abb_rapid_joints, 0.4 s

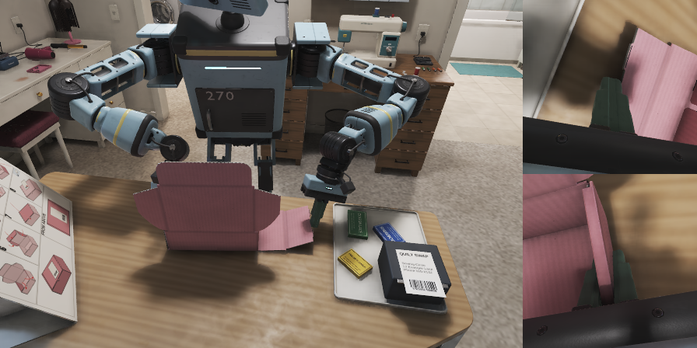R joints 113 34 -112 113 40 -69 96, 547 -139 25, 60 -1 -80, 0 -100 1, 9. L joints 102 57 -92 110 70 -58 65, 531 235 35, 35 -23 -91, 6 -96 27, 0. Torso joints 434. Base. Camera 1178 97 669, -80 -1 -59, -1 100 1
T_ROB_R: MoveAbsJ [113.0,34.0,-112.3,112.9,40.3,-68.7,95.5], vmax, fine, tool0;
T_ROB_R: g_MoveTo 8.9;
T_ROB_L: MoveAbsJ [102.0,56.5,-91.9,110.2,69.8,-58.4,64.6], vmax, fine, tool0;
T_ROB_L: g_MoveTo 0.0;
Set_torso [433.7];
Set_base [0.0,0.0,0.0];

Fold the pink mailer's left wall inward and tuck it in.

T_ROB_R: MoveAbsJ [112.3,33.5,-112.9,112.7,38.1,-69.4,96.9], vmax, fine, tool0;
T_ROB_R: g_MoveTo 0.0;
T_ROB_L: MoveAbsJ [97.0,61.9,-85.1,108.3,90.6,-44.1,50.6], vmax, fine, tool0;
T_ROB_L: g_MoveTo 0.1;
Set_base [0.1,0.0,0.0];
